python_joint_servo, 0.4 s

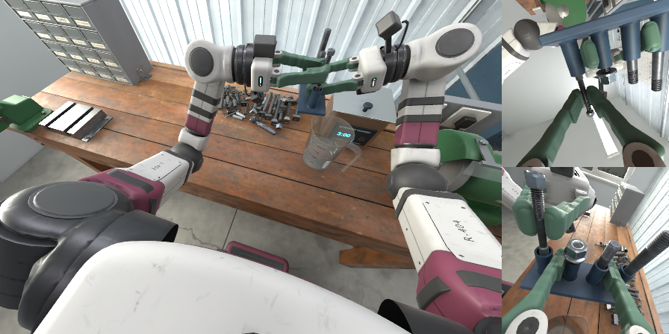R joints 59 18 68 -90 97 -55, 500 -7 279, -9 93 -36, 99 10 0, 53. L joints 43 16 104 -92 70 149, 445 -6 333, 20 -98 0, 98 20 0, 6. Torso joints 733. Camera 116 21 505, 48 15 -86, 30 -95 0
right.servo_j([1.024, 0.306, 1.186, -1.565, 1.689, -0.967])
right.gripper.move(0.053)
left.servo_j([0.750, 0.279, 1.821, -1.603, 1.220, 2.600])
left.gripper.move(0.006)
torso.move(0.733)

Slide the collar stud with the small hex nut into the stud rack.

right.servo_j([1.024, 0.308, 1.196, -1.562, 1.689, -0.959])
right.gripper.move(0.044)
left.servo_j([0.732, 0.271, 1.824, -1.605, 1.221, 2.585])
left.gripper.move(0.021)
